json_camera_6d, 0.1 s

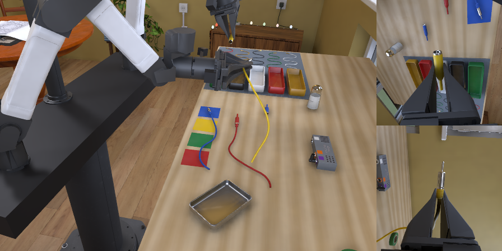R 159 -160 809, 99 9 -5, 4 -81 -59, 8. L 130 -272 930, 32 79 52, -91 12 39, 12. Camera 541, 1 -84 -55
{"right": {"position": [0.159, -0.160, 0.809], "rotation": [0.097, -0.585, 0.805, 0.043, -0.805, -0.591], "gripper": 0.008}, "left": {"position": [0.130, -0.272, 0.930], "rotation": [-0.244, 0.604, -0.759, -0.915, 0.116, 0.387], "gripper": 0.012}}

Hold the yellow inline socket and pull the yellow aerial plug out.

{"right": {"position": [0.158, -0.161, 0.811], "rotation": [0.083, -0.587, 0.806, 0.044, -0.805, -0.591], "gripper": 0.000}, "left": {"position": [0.126, -0.268, 0.921], "rotation": [-0.263, 0.566, -0.781, -0.914, 0.112, 0.389], "gripper": 0.007}}
